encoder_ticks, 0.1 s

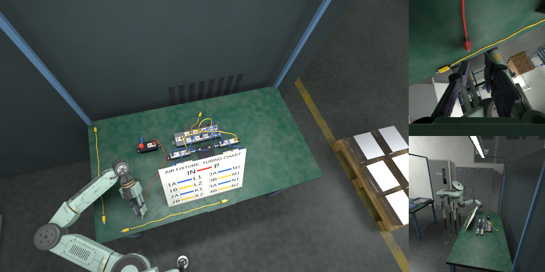R joints -59 93 86 119 -142 -108 132, 469 -31 65, -75 -10 -66, -20 -91 37, 27. Torso joints 592. Base. Camera 294 -223 1189, 39 -19 -90, -28 -96 8
1381,3105,3028,3399,438,821,3556,27,592,0,0,2048

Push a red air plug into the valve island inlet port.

1377,3085,3037,3402,462,823,3569,27,592,0,0,2048
